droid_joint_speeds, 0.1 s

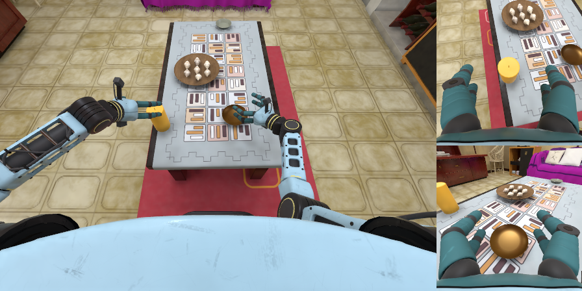R joints 12 -11 17 67 67 -50 -5, 597 -109 133, 74 62 -26, 64 -77 0, 88, tips 19 -52 131, 19 52 131, -19 52 131, -19 -52 131. L joints 9 62 -31 117 31 -48 129, 517 276 221, 69 -13 -71, -18 -98 0, 112, tips 19 66 131, 19 -66 131, -19 -66 131, -19 66 131. Torso joints 456. Camera 105 -2 737, 45 1 -89, 1 -100 0

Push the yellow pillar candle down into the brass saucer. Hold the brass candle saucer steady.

[0.00, 0.00, 0.00, 0.01, -0.01, 0.00, 0.01, 0.22, 0.000, 0.000, 0.000, 0.000, 0.000, 0.000, 0.000, 0.000, 0.000, 0.000, 0.000, 0.000, 0.02, -0.01, -0.03, 0.01, -0.02, -0.01, 0.02, 0.00, 0.000, 0.000, 0.000, 0.000, 0.000, 0.000, 0.000, 0.000, 0.000, 0.000, 0.000, 0.000, -0.092]
